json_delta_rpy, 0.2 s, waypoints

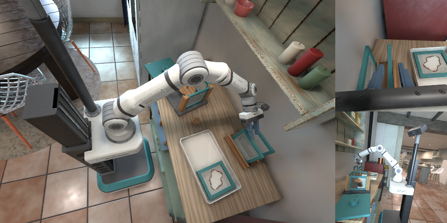R 711 -229 219, 9 -81 -58, -99 -12 2, 30. Base. Camera 124 -370 880, 24 46 -86, 96 -27 13

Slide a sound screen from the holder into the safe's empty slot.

{"arm": {"position": {"x": 6.6, "y": 1.4, "z": -1.7}, "rotation": {"roll": -0.2, "pitch": -1.0, "yaw": -0.2}}, "base": {"forward": 0.1, "left": 0.0, "turn_left": 0.0}}
